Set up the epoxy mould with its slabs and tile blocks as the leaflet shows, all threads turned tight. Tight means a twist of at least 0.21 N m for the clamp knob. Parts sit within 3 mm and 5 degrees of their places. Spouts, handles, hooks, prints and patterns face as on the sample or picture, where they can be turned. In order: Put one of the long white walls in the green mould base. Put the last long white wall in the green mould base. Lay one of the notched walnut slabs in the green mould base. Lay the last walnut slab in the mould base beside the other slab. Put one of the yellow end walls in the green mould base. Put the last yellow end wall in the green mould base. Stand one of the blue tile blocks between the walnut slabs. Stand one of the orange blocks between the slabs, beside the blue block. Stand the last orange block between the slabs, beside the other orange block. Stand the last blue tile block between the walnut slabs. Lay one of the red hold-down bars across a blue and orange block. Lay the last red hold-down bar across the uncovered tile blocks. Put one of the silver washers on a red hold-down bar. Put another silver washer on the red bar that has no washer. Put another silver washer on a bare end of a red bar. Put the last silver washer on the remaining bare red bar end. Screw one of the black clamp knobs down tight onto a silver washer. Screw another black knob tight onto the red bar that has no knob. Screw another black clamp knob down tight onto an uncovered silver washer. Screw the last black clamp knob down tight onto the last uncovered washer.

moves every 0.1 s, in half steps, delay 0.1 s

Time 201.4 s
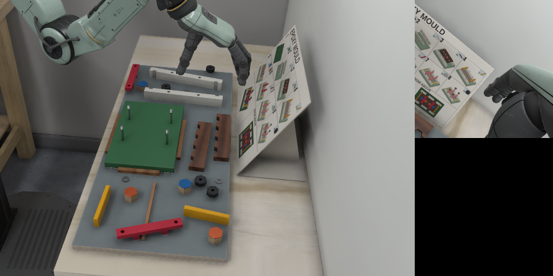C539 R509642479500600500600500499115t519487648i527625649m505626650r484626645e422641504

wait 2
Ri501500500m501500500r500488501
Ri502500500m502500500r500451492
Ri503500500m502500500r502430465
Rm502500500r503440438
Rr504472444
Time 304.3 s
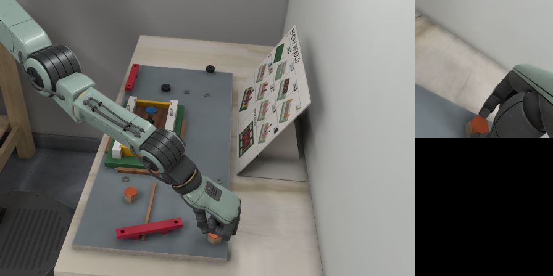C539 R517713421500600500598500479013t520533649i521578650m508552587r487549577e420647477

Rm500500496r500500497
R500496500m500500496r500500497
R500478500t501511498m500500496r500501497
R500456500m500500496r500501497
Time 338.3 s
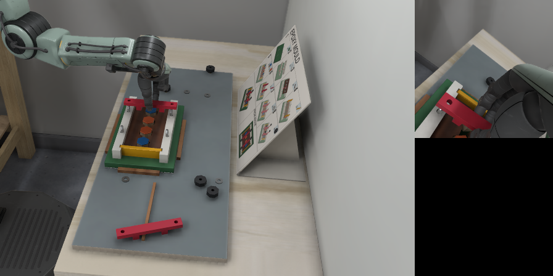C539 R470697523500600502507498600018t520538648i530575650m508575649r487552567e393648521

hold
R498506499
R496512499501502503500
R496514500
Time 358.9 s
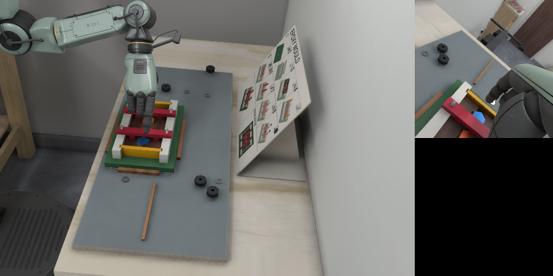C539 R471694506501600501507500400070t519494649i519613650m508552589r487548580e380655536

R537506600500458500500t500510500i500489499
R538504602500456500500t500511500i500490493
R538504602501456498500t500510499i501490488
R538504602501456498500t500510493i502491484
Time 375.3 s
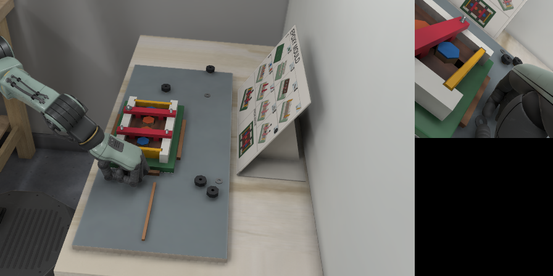C539 R459722466501600500600499499004t522538629i524570630m508552586r486549577e366666521

R500498500
R500492500
R500486500t501502499
R500482500
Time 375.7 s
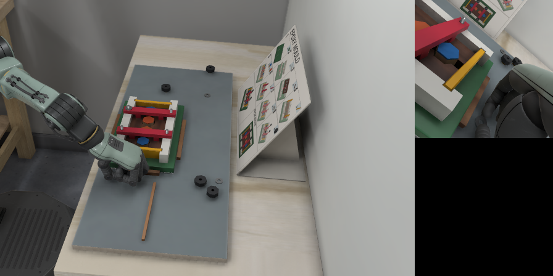C539 R459721466500600500600500499004t522538629i524570631m508552585r486549576e366666521

R500480500
R500482500
hold
hold
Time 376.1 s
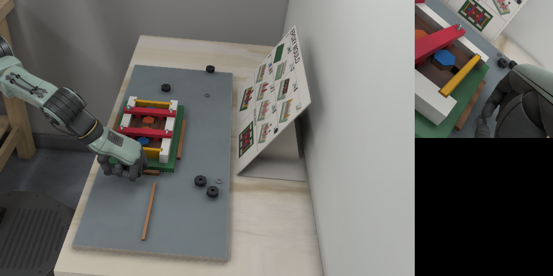C539 R459717466501600500600499499004t522538629i524570631m508552585r486549576e366666521

hold
R500480500
R499458502
R500438506
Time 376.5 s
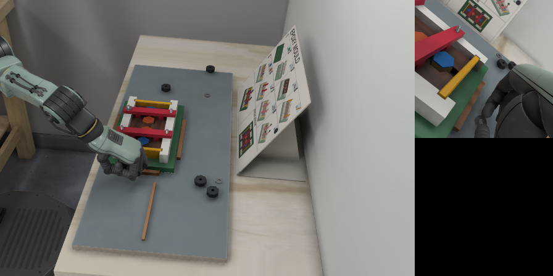C539 R459715466500600500600500499004t522538629i524570631m508552585r486549576e366666521

R498428516
R493436542
R488456570501504503500
R484478588
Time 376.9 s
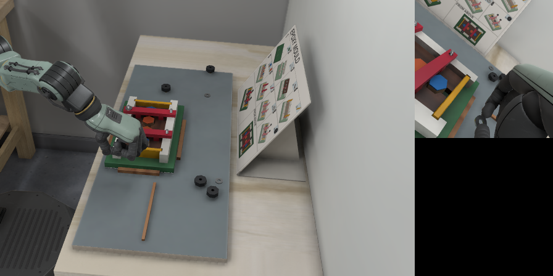C539 R458701471501600500600499499004t522538629i524570631m508552585r486549576e365666522

R484492592500504500500
R486500589500504500500
R487504579502504501500
R490512554
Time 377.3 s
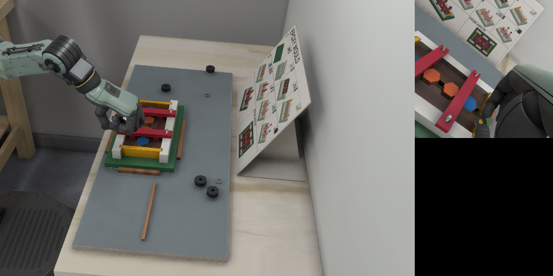C539 R454698490500600499600500495004t522538629i524570631m508552585r486549576e356668532

R493518529
R498514512
R500508504
hold
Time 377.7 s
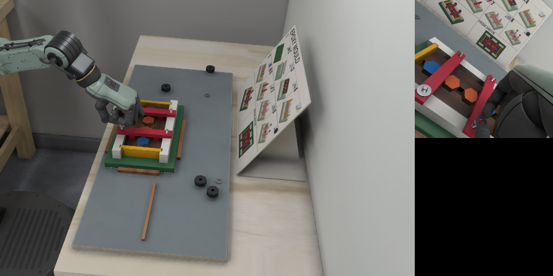C539 R453701499500600500600500494004t522538629i524570631m508552585r486549576e351668536

R500500500
hold
hold
R500506500
R501512498
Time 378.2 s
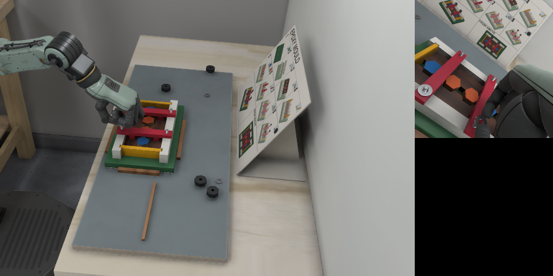C539 R453701499500600500600500494004t522538629i524570631m508552585r486549576e351668536

R501514498
R500512500
hold
R500502500
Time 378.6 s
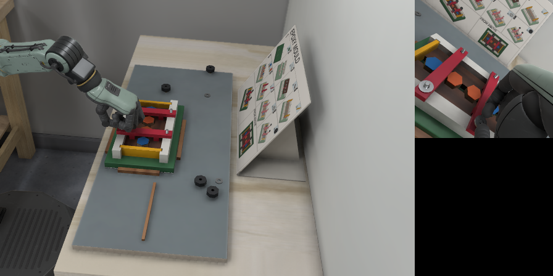C539 R453704499500600500600500494004t522538629i524570631m508552585r486549576e350668536

hold
hold
R502504501
R502508501t499501499
Rt500501500i500499500
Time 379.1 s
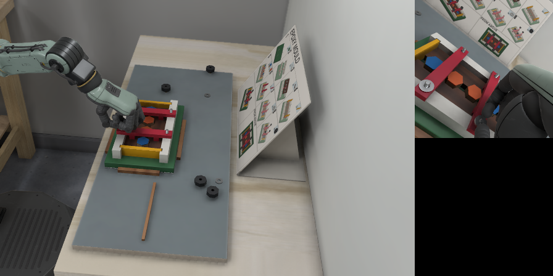C539 R453705499500600500600500494004t522538629i524570631m508552585r486549576e350668536

R500500500t500499500i500501500
hold
Ri500502500
Rt500496500i499506500m500500502r500500502
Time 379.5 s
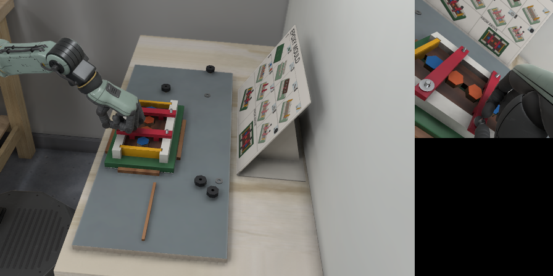C539 R453705499500600500600500494005t522537629i524571631m508552585r486549576e350668536

Rt500494500i499509500m500500503r500500503
Rt500493501i499509499
Rt500496500m500500503r500500502
Rt500499500
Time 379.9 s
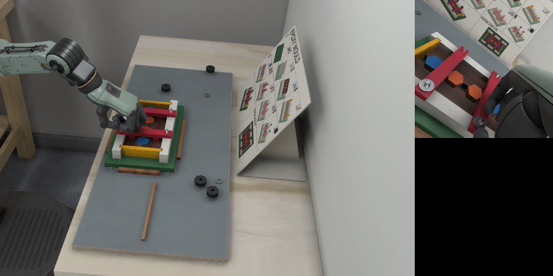C539 R453705499500600500600500494017t522531630i523581630m508552588r486548579e350668536

hold
R500496500
R500478500
R504460506t500501499
R527466531i500499500
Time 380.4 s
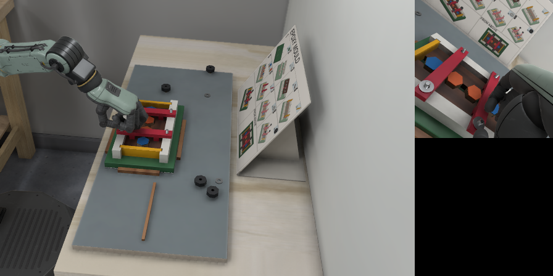C539 R453702499500600500600500494017t522531629i523581630m508552589r486548579e351668535

R551482558
R564494575500498500500
R570496580
R570498582
